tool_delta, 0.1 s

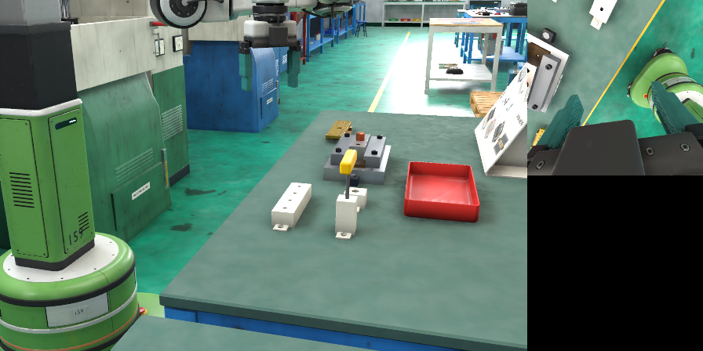R 12 182 1162, 0 100 0, -90 0 -44, 94. Base. Camera 398, 0 31 95, 100 1 0

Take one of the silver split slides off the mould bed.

R492447510501500518500
